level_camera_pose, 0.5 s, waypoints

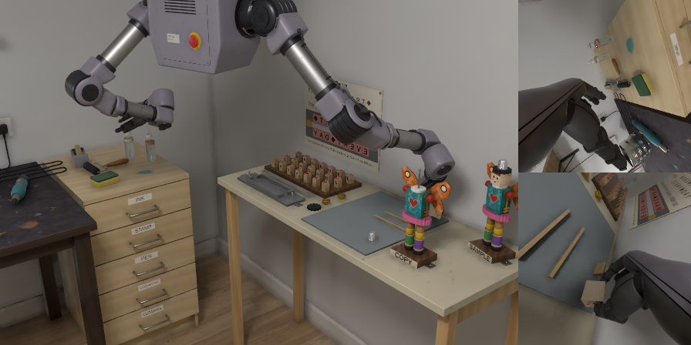R 521 788 1670, 42 90 8, -36 9 93, 17, tips 13 24 124, 22 68 125, 5 44 67, -11 40 59, -27 38 53. L -514 631 2053, -90 42 -14, 3 -24 -97, 96, tips 15 12 123, 26 -105 124, 5 -106 125, -16 -106 122, -40 -102 103. Base. Camera 1643, -1 37 93, 100 3 0
R630697668542590508464509593017t500500500i500500500m500500500r500500500l500500500 L372658763410542486503476403096t500500500i500500500m500500500r500500500l500500500 B500500500

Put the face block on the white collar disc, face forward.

R629687662541587473482536591002t504521494i498479493m500501496r500502497l500502497
